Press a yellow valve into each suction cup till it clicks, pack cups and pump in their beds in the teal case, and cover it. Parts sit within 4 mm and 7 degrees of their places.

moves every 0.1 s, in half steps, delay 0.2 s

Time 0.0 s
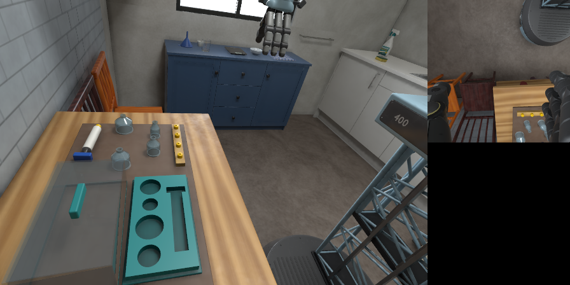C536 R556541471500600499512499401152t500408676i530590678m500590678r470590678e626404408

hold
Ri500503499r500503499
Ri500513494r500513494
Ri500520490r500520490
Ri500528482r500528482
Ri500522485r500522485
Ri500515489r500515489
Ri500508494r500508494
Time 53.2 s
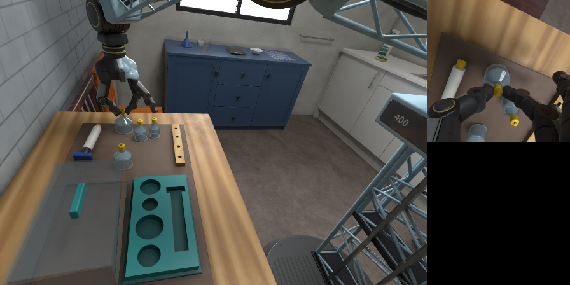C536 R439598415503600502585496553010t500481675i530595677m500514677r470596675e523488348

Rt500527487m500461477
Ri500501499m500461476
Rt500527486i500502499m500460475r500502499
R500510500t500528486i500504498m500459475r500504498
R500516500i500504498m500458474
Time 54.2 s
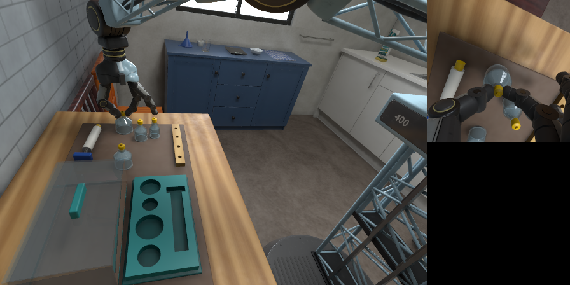C536 R439600415503600502585497553009t500482674i530599674m500514677r470599674e523489349

Rt500531483i500499500m500453468r500499501
hold
R501506502t500532483i500498501m500452467r500498501
R501498502t500533482m500451466
R500490500i500498501m500450465r500498501
R500486500t500534481m500449464
R500488500t500530485i500496502m500454470r500496502
Rt500525488i500492503m500460476r500493503
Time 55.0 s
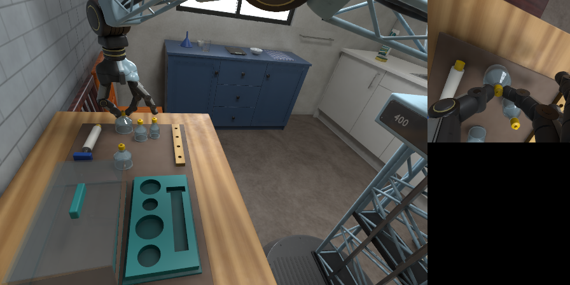C536 R439599415503600502585496553009t500482674i530597675m500514677r470597675e523488349

Rt500520491i500491504m500467482r500492503
Rt500515494i500495502m500474487r500495502
R502496499i500501500r500499500
R502486499t500516494i500504499r500503499
R501474497
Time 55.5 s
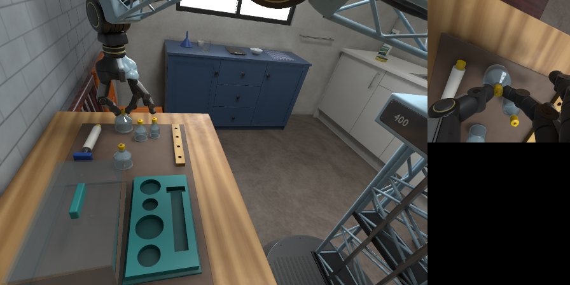C536 R439598416503600502585496553010t500481675i530589679m500514677r470590678e523487349

R502454495t500517493i500503499r500503499e506476489
R506438489500498500500e510462480
R516430464500494500500e518442458
R530432437500490500500e524432434
R539444418500488500500t500519492i500501499m500472486r500502499
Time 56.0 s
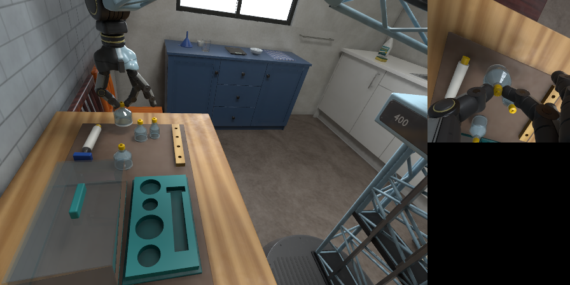C536 R439587414502600502584497554010t500480675i530593677m500514677r470593677e526478343

R542460410501488497500t500523490m500466482
R543472407501486497500t500527487i500501499m500461477
R542478405501484497500t500530484m500457472
R545482404501484497500t500533482m500452467e540454426
R545486404501484497500t500536479m500448462e541460428
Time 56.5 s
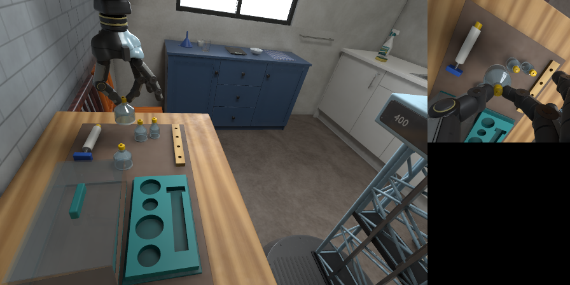C536 R450575391502600503577497564010t500481675i530594676m500514677r470594676e535460322

R543492403501484497500t500534481m500450464r500499500e542466430
R544496405501484497500e543468436
R545500404499484498500t500529485i500498501m500455471r500498501e545470439
R545502404499482498500t500524488i500493503m500461477r500494503
R544506405501482497500t500519492m500468483r500494503
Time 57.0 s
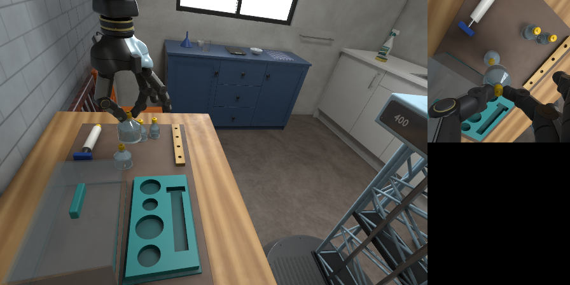C536 R461573365502600504566496575009t500482674i530594676m500514677r470593676e548450304

R544510405501484497500t500515494i500497501m500474487r500497501
R544518405501486497500i500502499r500502499
R545522406499486498500
R542530410499488498500i500504499r500504498e536498450
R538538416499490498500
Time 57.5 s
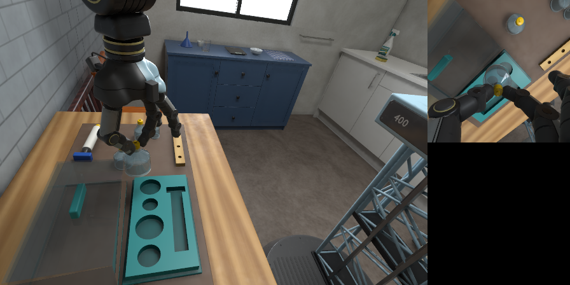C536 R473576339503600505554494584010t500481675i530590678m500514677r470590678e560444290

R530548431501490497500
R522548452i500501499r500502499
R511540477500496500500
R507528490
R501514497
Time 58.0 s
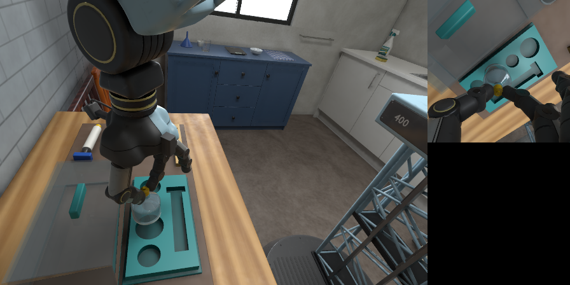C536 R481587321503600506547493588010t500481675i530593677m500514677r470593677e564448280

R500504500
hold
hold
R504508505497500504500
R508518507498500505500
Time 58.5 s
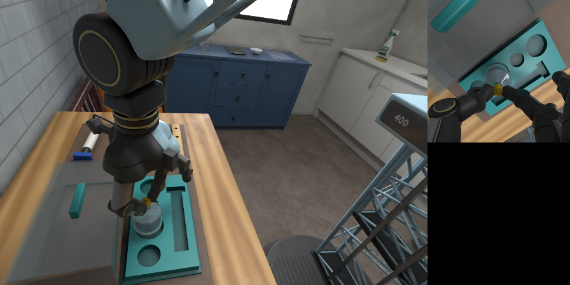C536 R482590320503600505547494588010t500481675i530594676m500514677r470594676e563449280

R507518506
R502514499
R500510500
R501508502
R500508500
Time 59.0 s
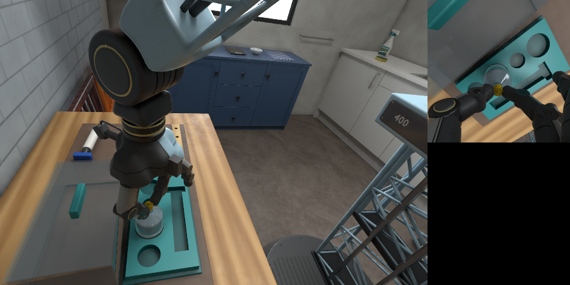C536 R483594321501600505547496588010t500481675i530594676m500514677r470594676e562449281

R499508498
R500506500
hold
hold
hold
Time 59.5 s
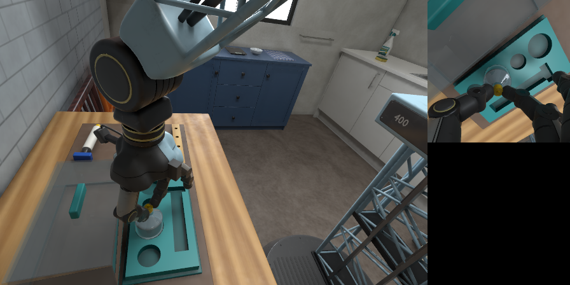C536 R483596321501600504547496588010t500481675i530594676m500514677r470594676e561450281

R500508500
R500514500t500512495m500480491
R500512500t500504499m500493498
R500506500t500499500m500501500
hold
hold
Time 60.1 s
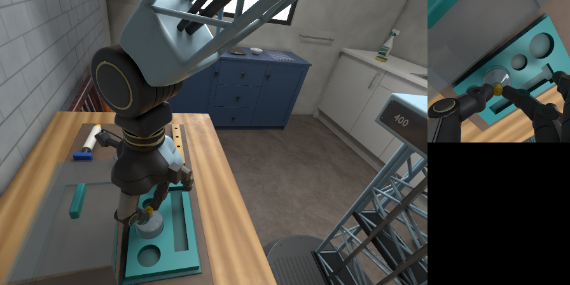C536 R483598321501600504547496588012t500480675i530594676m500515678r470594676e560451281

Rt500499499m500500499
Rt500497500i500502499m500503500r500502499
Rt500496500m500504500
hold
R500498500i500512494m500503500r500512494
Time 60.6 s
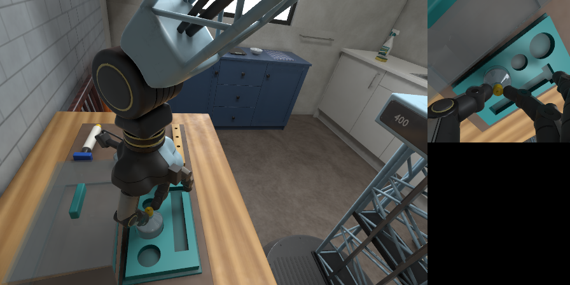C536 R483598321501600504547496588017t500478675i530595676m500518677r470594676e560451281

R500486500i500520489m500503500r500520489
R499474503
R495470518i500515490r500515490e505486506
R489474538500498500500i500512491r500512491e494490516
R477478568500496500500e479494534
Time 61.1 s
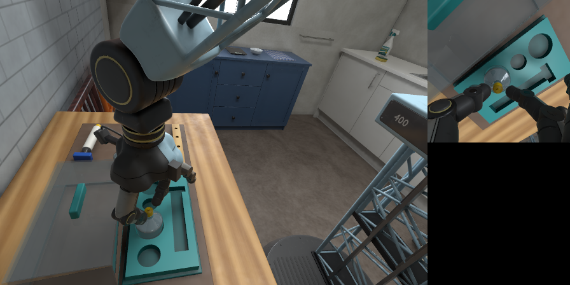C536 R482594321501600504547496588024t500475675i530613666m500522678r470613666e562449282

R468482592500496500500i500506495r500506495e464500550
R465486605501494497500
R464490607501494497500
R464492607502492499500i500501499r500501499
R464494607502492499500
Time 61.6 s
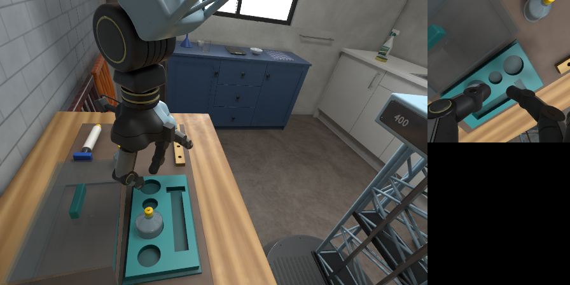C536 R475589343502600505543495590024t500475675i530624658m500523678r470624658e552449295

R464496607502492499500e458520562
R462498608502492499500e458526562
R463500606502492499500e460526565
R464500607503494501500e462526569
R464502607503494501500e462530571
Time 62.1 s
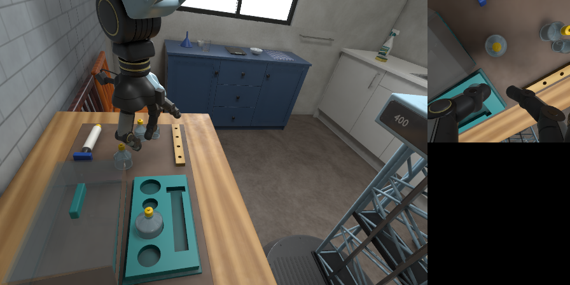C536 R466588372503600506536493593024t500475675i530625657m500523678r470624657e541455313

R465504605502494499500e465534572
R469508594500496500500e469534565
R473508579501496502500e475530556
R482508555e484522541
R490510531
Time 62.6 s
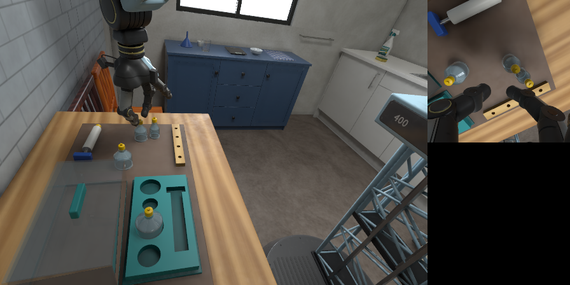C536 R457590399503600507531492595024t500475675i530625657m500523678r470624657e532464331

R495508513
hold
hold
hold
hold
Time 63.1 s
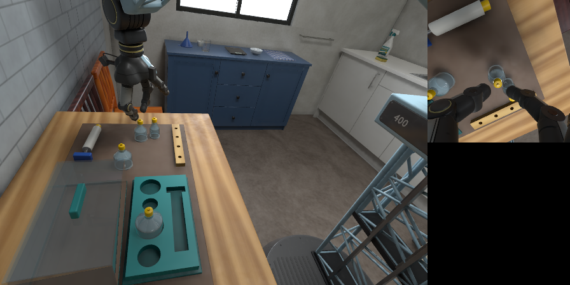C536 R455591406503600508530492595024t500475675i530625657m500523678r470624657e531466335

R503514501
R504528503
R504534503
R501532502
R502526499
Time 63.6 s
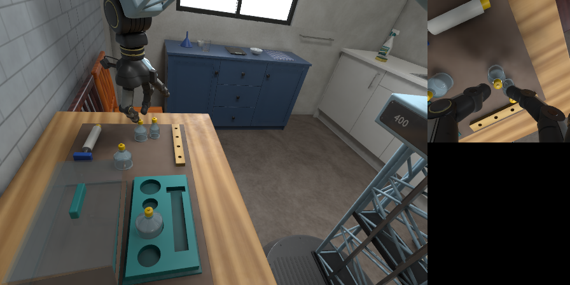C536 R455594406503600508530492595024t500475675i530625657m500523678r470624657e530468335

R500518500t500501500m500499500
R500508500t500504500m500496500
R500504500
Rm500496500
Rt500504500m500496500
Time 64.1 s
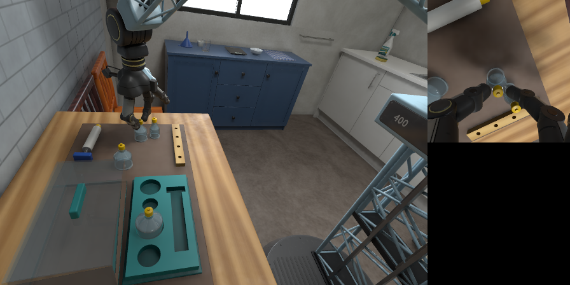C536 R455600406503600508530492595021t500477675i530625657m500521678r470624657e529471336

Rt500504501m500496501
Rm500496500
Rt500502499i500499501m500495498
Rt500510495i500495505m500483492r500494505
R500498500t500517492i500493506m500473486r500493506
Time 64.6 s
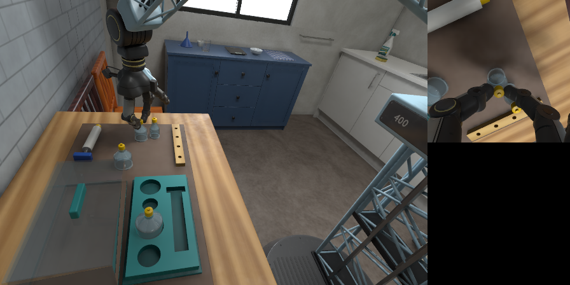C536 R455600406502600508530492595014t500480676i530625657m500517678r470624657e529471336

R502488499t500519491i500493506m500471485r500493506
R503476496t500519492i500490507m500471486r500492506
R508468479i500493505r500492506
R513464456t500519492i500495504r500492506
R521458431r500492505
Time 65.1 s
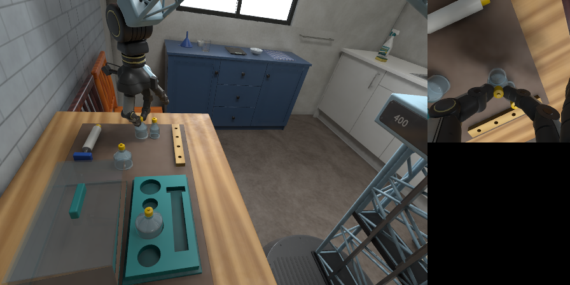C536 R456596404502600508530492595010t500481675i530609669m500515677r470614665e530467334

R525454416i500501499r500492505e533456429
R528456409r500492505e538456425
R529460407501500497500i500499501r500492505
R530462404i500496502
R530464404
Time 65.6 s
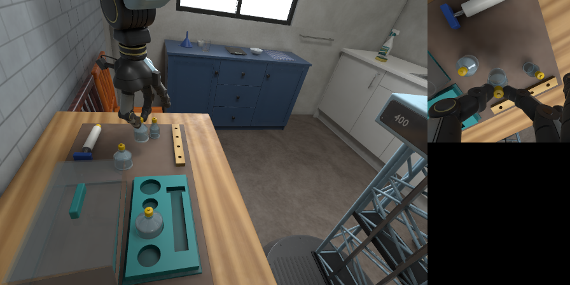C536 R462585382502600508530491595010t500481675i530608670m500515677r470603673e540455317

R530468404i500498501r500499500
R530470404i500496502
R529472402e549474440
R531476402r500498501e550478441
R530480400i500497502r500497501e550478446
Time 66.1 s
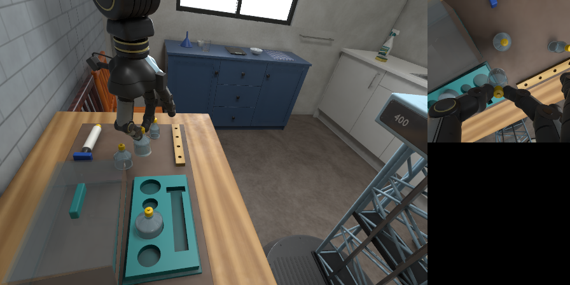C536 R469577359502600509531491595010t500481675i530603673m500515677r470599675e550446304

R530484400e549480448
R531490402e547486449
R530496400i500500499r500498501e545490450
R530504400e542498449
R529516402e537504452
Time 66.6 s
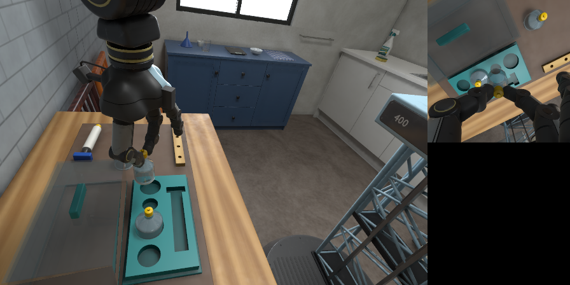C536 R478573329503600509530491595010t500481675i530599675m500515677r470596676e566440286

R528536409i500496501e528516456
R525552422e514526460
R517562446497500499500e501532469
R510560469e489532481
R505548487e488524493
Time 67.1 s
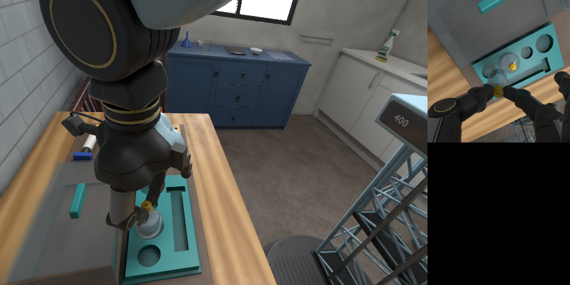C536 R485583307503600509530491595010t500481675i530596675m500515677r470594677e572445274

R500532496e490514498
R500514500
hold
R501500502
hold
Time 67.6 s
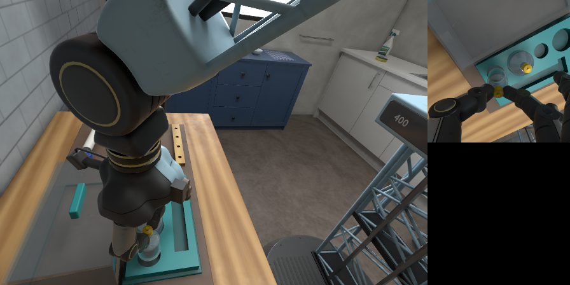C536 R485591305503600508530491595010t500481675i530595675m500515677r470594677e570449272

hold
hold
R500508500496500502500
R500518500495500503500
R501518502
R500514500498500501500
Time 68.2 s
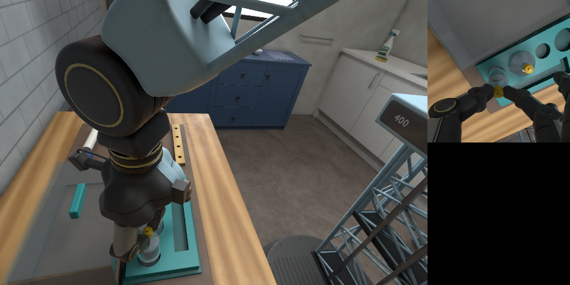C536 R486592305503600506530493595010t500481675i530595675m500515677r470594677e569449273

R500510500
R501510502
R501508502
R500508500
hold
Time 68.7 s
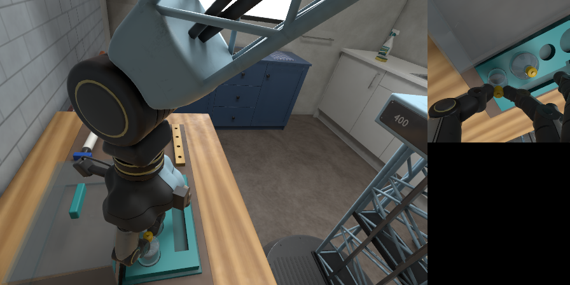C536 R486596305502600505530495595010t500482675i530595675m500515677r470594677e567450274

hold
hold
R500508500
R500514500t500515494i500499501m500479491
R500512500t500505498i500499500m500492497
R500506500t500499500i500501500m500499500
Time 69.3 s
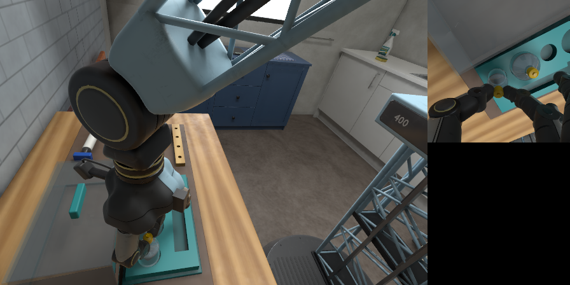C536 R486598305502600505530495595010t500481675i530595675m500515677r470594677e566451274

Ri500501500m500501500
Rt500499500
Rm500501500
Rt500497500i500501499m500503500r500502499
Rt500496500m500504500
Rm500503499
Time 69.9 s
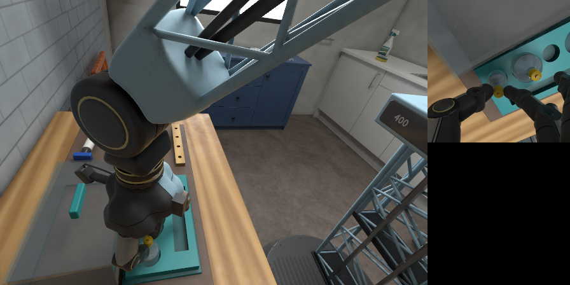C536 R485599305502600505530495595016t500479675i530596676m500518678r470595677e566452274

Rt500498500i500512494m500503500r500513493
Ri500520489r500517491
R501496502t500499500i500520488m500502501r500520488
R501486502i500516489r500516489
R499474503i500510492r500510492
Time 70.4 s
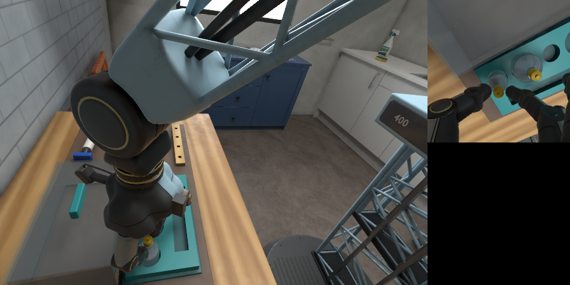C536 R485599305502600505530495595023t500476675i530611668m500522677r470609669e566452274

R492464517i500507494r500508493
R481460535
R465464563r500505496
R453472584502500499500i500502498
R448482597i500503497r500505496e454512544
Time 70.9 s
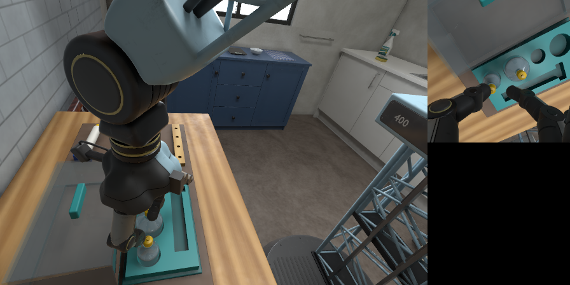C536 R482590312502600505530495595024t500475675i530622659m500522678r470621661e565447279

R446488598r500502498e450518545
R448494597502500499500
R448496597
R448500597503500501500r500502498
R448500597i500504496r500503497
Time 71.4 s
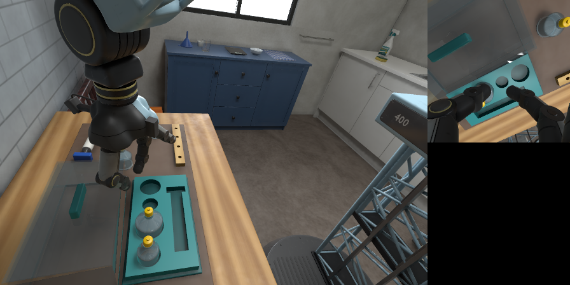C536 R468587339503600507530493595024t500475675i530622659m500522678r470623659e552452292

R448504597
R449508594e454538557
R456512585503500501500e459540550
R463512568e466534545
R474510548
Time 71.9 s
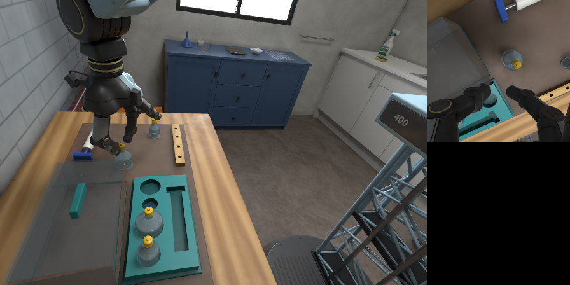C536 R455589364503600508530492595024t500475675i530622659m500522678r470622659e539461308

R485512529
R494508511
hold
hold
hold
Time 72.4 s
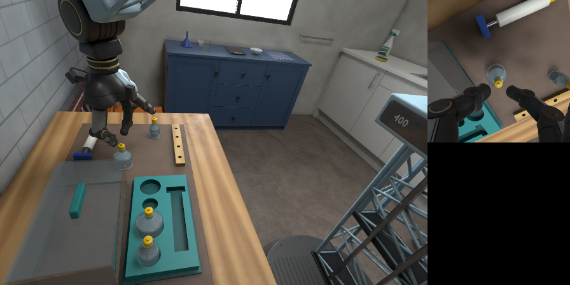C536 R451591371503600508530491595024t500475675i530622659m500522678r470622659e536465314

hold
R504516503
R507532506
R504538505
R501532502500500500500
R500524500
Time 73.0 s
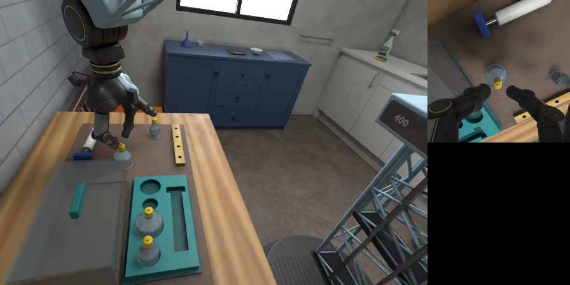C536 R452595372503600508530491595024t500475675i530622659m500522678r470622659e535467314

R500518500t500501500i500502498m500498500r500502498
R500510500t500504500m500495500
R500504500
Rt500504500i500503497m500495500r500503497
Rt500504500m500495500
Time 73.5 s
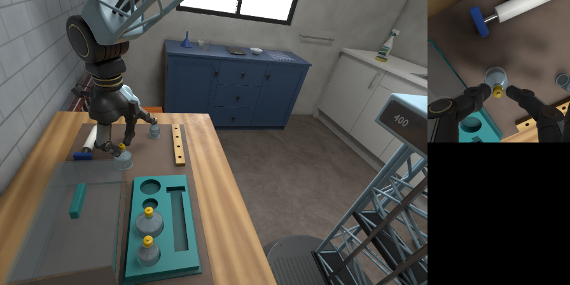C536 R452600372503600508530491595020t500477675i530621660m500520678r470621660e533470314

Rt500504500m500495500
Rt500502499m500495498
Rt500509496i500501499m500484493r500501499
Rt500517492i500497502m500473486r500497502
R500498500t500520491i500494505m500471484r500494505
R500486500i500493505m500471485r500493505
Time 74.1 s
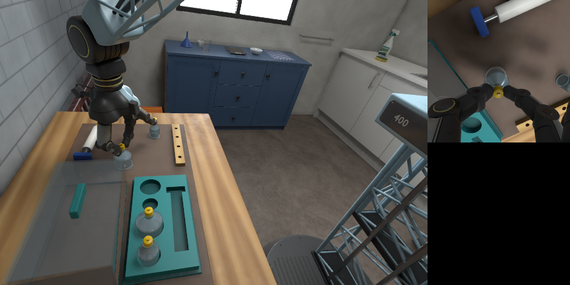C536 R452601372503600508530491595012t500480675i530620661m500515678r470620661e533470314

R502470499i500495503r500495504
R505448497i500496503r500496503
R508430494i500493504r500494504e523458487
R520414482i500493505m500472486r500497502e533446476
R538412467i500496502
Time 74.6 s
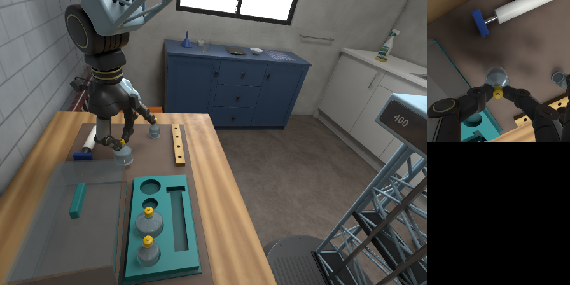C536 R452592371502600508530491595010t500481675i530610668m500514677r470611669e537463313

R557432447i500497502r500499501
R569466435i500502499
R573508430
R570538437r500500499
R554556450
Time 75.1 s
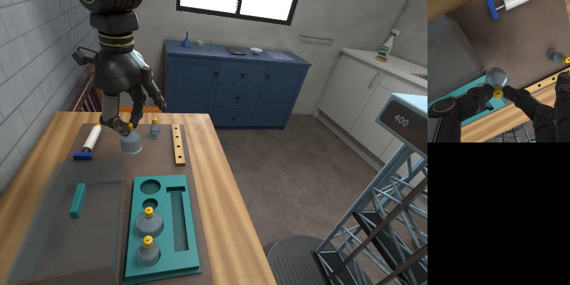C536 R463576361502600508530492595010t500481675i530601674m500514677r470607671e548449304

R537560465r500500499e501520473
R519550484r500494503e492524484
R507534492499500498500r500492505
R502516499r500492504
hold
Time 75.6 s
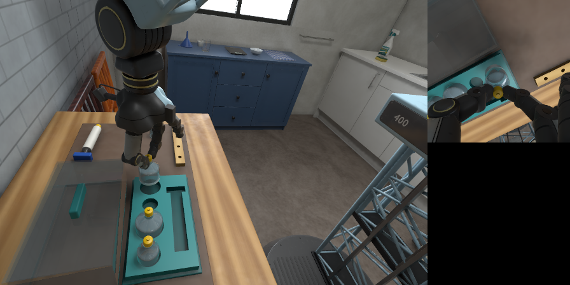C536 R476590349503600509530491595010t500481675i530606672m500514677r470604672e552450295

hold
Rr500497501
R500500500
hold
R500502500
R503508501497500504500
R503516501495500504500
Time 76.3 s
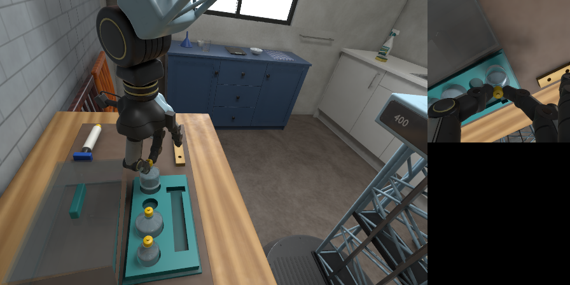C536 R476591349503600508530491595010t500481675i530606672m500514677r470595676e551450295

R504516503
R500514500
R501512497
R500510500
R501508502
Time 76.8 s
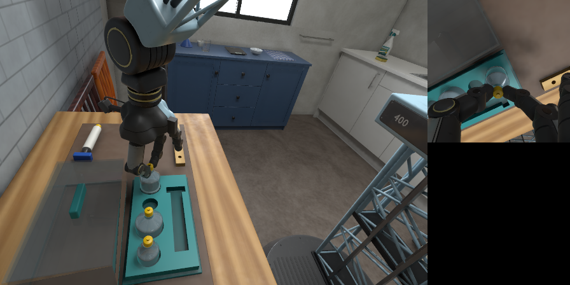C536 R476595349501600506530494595010t500481675i530606672m500514677r470595676e550451297

R500508500
hold
hold
hold
R500506500
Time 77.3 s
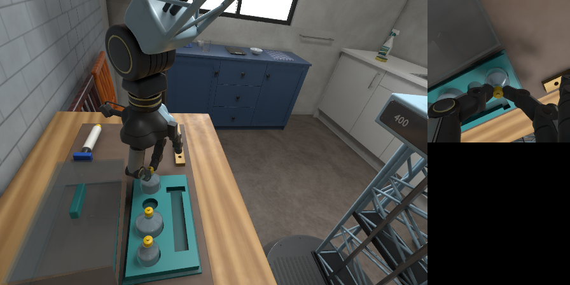C536 R476597349501600506530494595010t500481675i530606672m500514677r470595676e549452297

R500514500t500515494m500479490
R500512500t500505498i500501500m500492497
R500506500t500499500m500500501
Rm500501500
Rt500499500i500500501
Rt500499500i500498502m500500499
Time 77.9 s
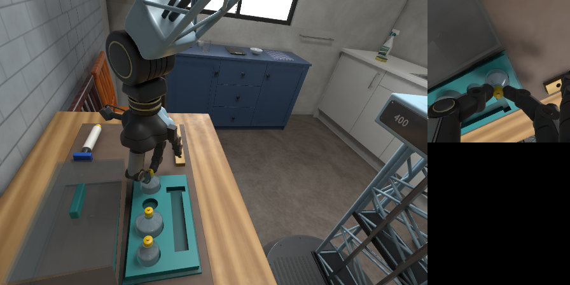C536 R476599349501600506530494595012t500480675i530606672m500515677r470595676e549453298

Rt500497500i500499501m500502500
Rt500496500m500503500
Ri500501499
R501498502t500498500i500506496m500504500r500508496
R501486502i500512491r500517491
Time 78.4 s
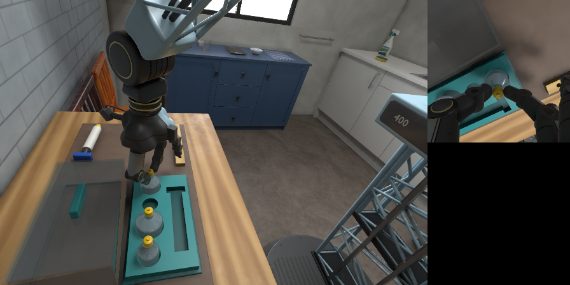C536 R476599349501600506530494595018t500477675i530605672m500518677r470595676e549453298

R499474503i500515489r500517491
R497468517t500500501m500502501r500516490
R493470536i500509493r500514489
R486474569r500512491
R482478594i500505496r500508493e475502549
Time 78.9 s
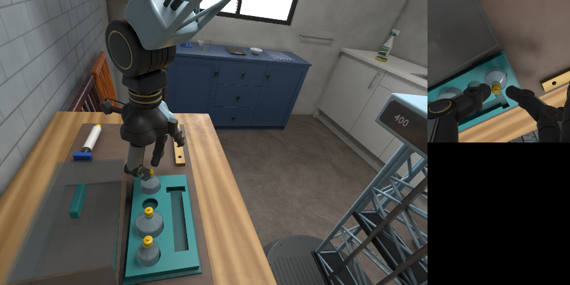C536 R476594351501600506530494595024t500475675i530619662m500522678r470614666e550450300

R479484607
R477488608502500499500
R479492611i500502498r500501499
R479494611502500499500
R480496609
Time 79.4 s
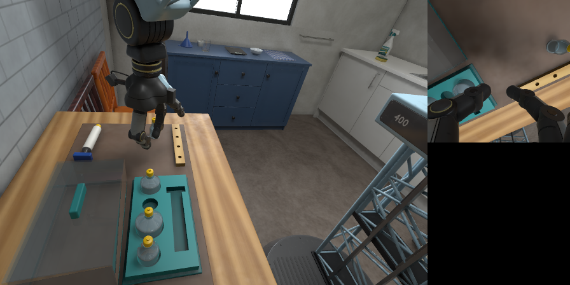C536 R471589377502600507530493595025t500475676i530624658m500523678r470624657e542452316

R479498607502500499500e469530561
R482504594
R484508578
R490510555
R496510533
